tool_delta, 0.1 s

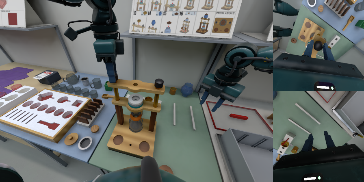R 301 314 293, 1 100 1, 59 0 -81, 38. L -81 182 308, 0 100 0, -6 0 100, 33. Base. Head 6 39. Camera 1276, 0 63 78, 100 0 0

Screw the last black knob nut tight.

R500500500 L500500499500500501490 B500500500
